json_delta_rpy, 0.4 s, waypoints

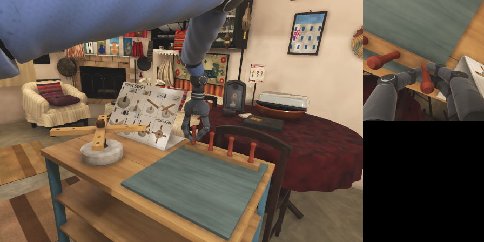R 897 -37 77, 0 0 -100, -55 83 0, 8, tips 0 -15 175, 15 14 177, -15 16 177. Base. Camera 188 -628 446, 69 66 -31, 70 -71 5

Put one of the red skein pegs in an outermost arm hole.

{"arm": {"position": {"x": -56.2, "y": 15.7, "z": 44.3}, "grip": 0.00, "thumb": {"thumb_x": 0.0, "thumb_y": 18.0, "thumb_z": -8.0}, "index": {"index_x": 0.0, "index_y": -14.0, "index_z": -6.0}, "middle": {"middle_x": 0.0, "middle_y": -16.0, "middle_z": -6.0}}}
